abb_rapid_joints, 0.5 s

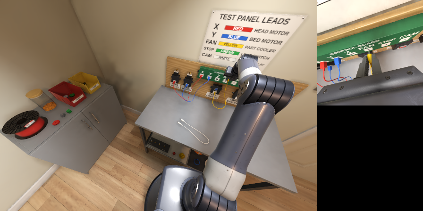R joints 13 49 45 3 51 -4, 760 -154 1095, 57 -9 -82, -17 -99 -1, 12. Torso joints 514. Base. Camera 18 172 1537, 64 16 -75, 25 -97 0
MoveAbsJ [13.2,48.7,45.1,2.9,51.1,-4.2], vmax, fine, tool0;
g_MoveTo 11.6;
Set_torso [513.8];
Set_base [0.0,0.0,0.0];

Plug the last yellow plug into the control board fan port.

MoveAbsJ [12.8,50.7,47.4,2.7,46.7,-4.6], vmax, fine, tool0;
g_MoveTo 0.0;
